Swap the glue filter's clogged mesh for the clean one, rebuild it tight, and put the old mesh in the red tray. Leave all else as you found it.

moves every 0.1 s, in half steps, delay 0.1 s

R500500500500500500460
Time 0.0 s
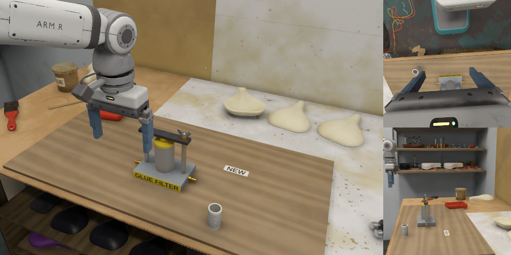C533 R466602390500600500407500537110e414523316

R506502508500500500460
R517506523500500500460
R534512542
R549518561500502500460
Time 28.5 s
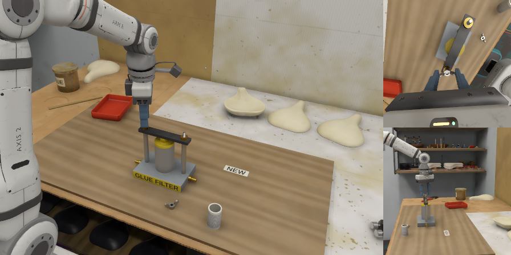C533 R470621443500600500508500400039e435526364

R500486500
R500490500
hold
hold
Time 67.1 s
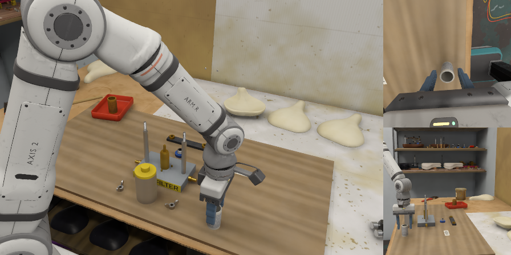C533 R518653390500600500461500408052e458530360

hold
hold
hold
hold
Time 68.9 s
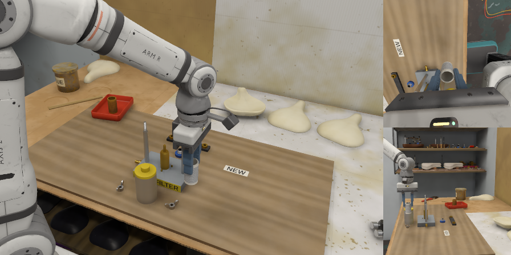C533 R499625405500600500461500408032e435524352

R440472588
R453472595
R463474596
R476480589
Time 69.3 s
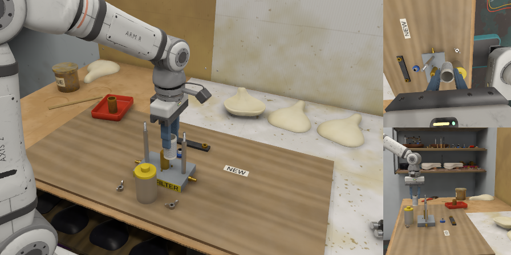C533 R488620420500600499461500408032e434524355

R483492576
R491514551
R494530528
R499536510
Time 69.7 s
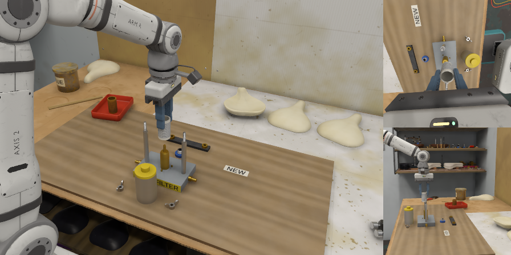C533 R484620436500600499461499408032e438526364

R500532503
R500520500
R500508500
hold
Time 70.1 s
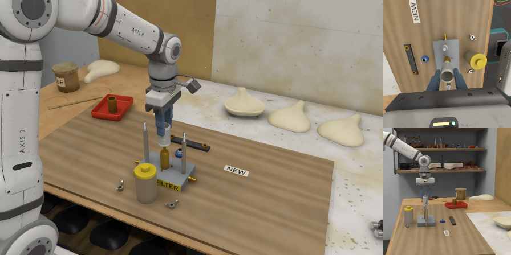C533 R484625437500600500461500408032e439526366

hold
R501514499
R501528499
R500536500
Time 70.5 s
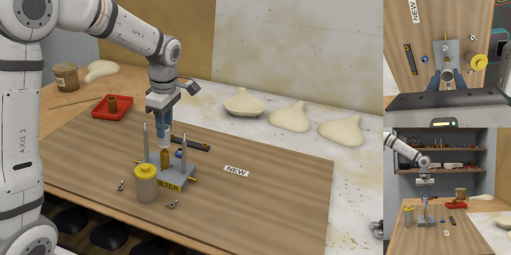C533 R484628437500600500461500408032e440527367

R500536500
R500536500
R500536500
R500536500
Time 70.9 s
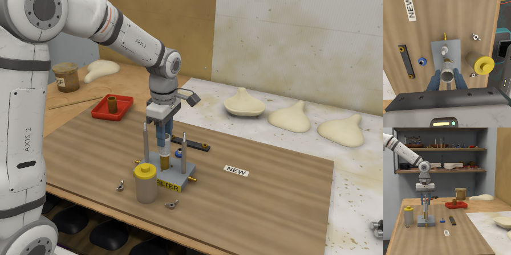C533 R484635437500600500461500408032e442528370

R500538500
R500540500
R500538500
R500534500
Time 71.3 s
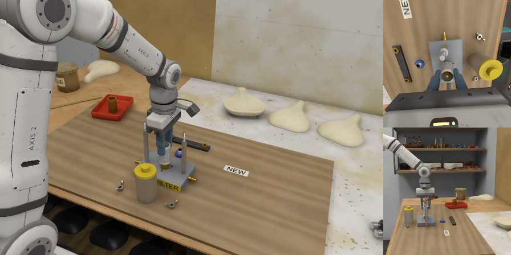C533 R484643437500600500461500408032e444529373

R500528500
R500522500
R500518500
hold
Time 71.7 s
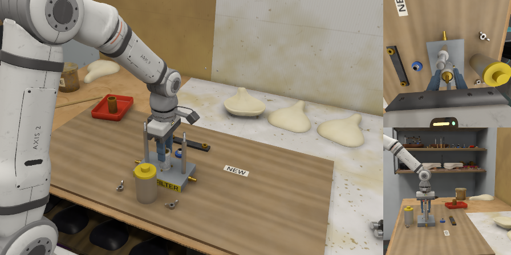C533 R484646437500600500461500408032e445530375

hold
R500506500
R500502500500500500513
R500500500
hold
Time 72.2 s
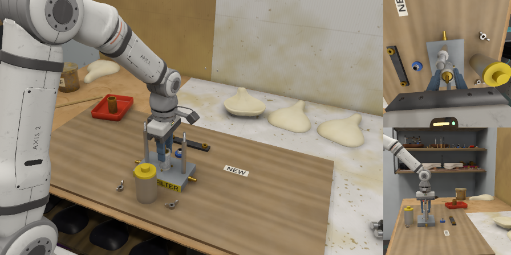C533 R484646437500600500461500408032e445530375

hold
R500496500
R500482500
R500464500
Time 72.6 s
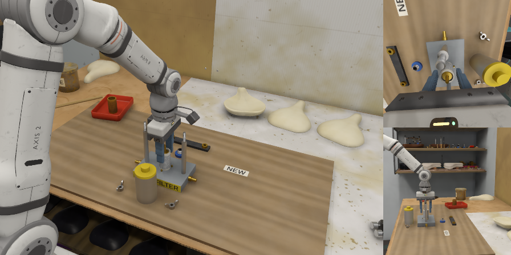C533 R484646437500600500461500408045e445530375

R500440503
R506426511
R520438542
R532466575500500500505
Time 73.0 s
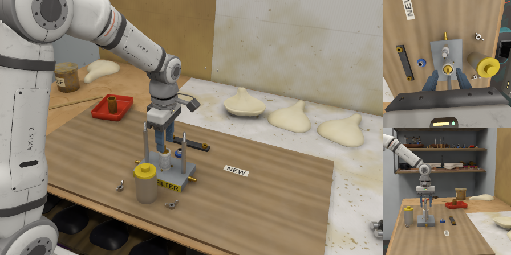C533 R484635438500600500461500408045e442528370

R539496593
R538516592
R530548572
R521578550
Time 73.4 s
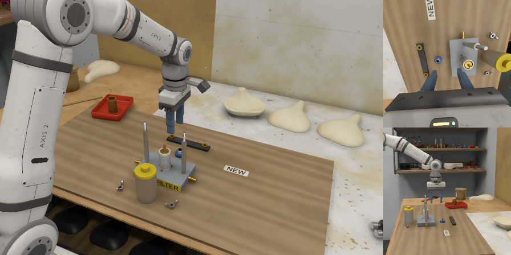C533 R492633457500600500461500408050e451536386

R511592525
R503588508
R500568500
R501544499
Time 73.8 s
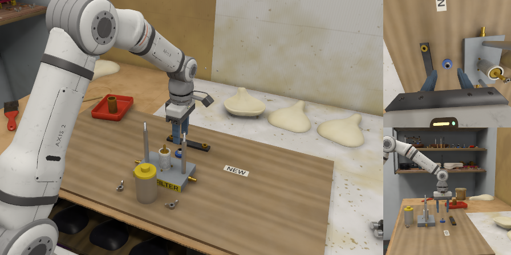C533 R494649462500600500461499408050e455541393

R501522499
hold
hold
hold
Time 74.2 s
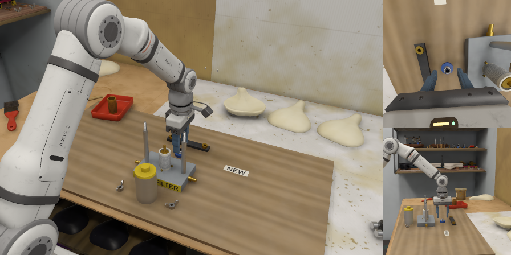C533 R494655461500600500461500408050e456543395

R500514500
R500528500
R500536500
R500532500
